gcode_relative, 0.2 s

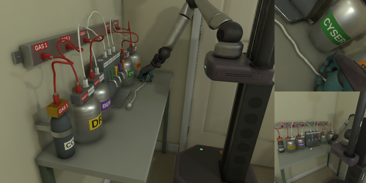R 500 -165 -4, 2 -14 -99, 100 9 0, 3, tips 18 34 106, 18 60 107, 7 43 74, -10 40 66, -21 39 60. Base. Camera 251 1084 508, 22 -88 -41, -97 -24 0

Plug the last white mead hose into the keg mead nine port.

G91 G1 X0.0 Y0.0 Z0.0 A0.0 B0.0 C0.0 S0.0
M100 (thumb) 0.0 1.1 0.1
M100 (index) 0.1 -1.5 0.1
